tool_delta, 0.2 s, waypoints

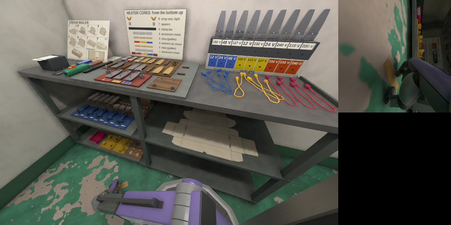R -387 1075 380, 58 77 27, -43 0 90, 13, tips 17 25 104, 17 71 105, 6 35 81, -8 30 74, -18 31 66. Base. Camera 1076, 0 62 78, 100 0 0

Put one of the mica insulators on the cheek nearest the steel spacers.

R499500499500500500498t500501500i500499499m500500501r500500500l500500501 B500500500
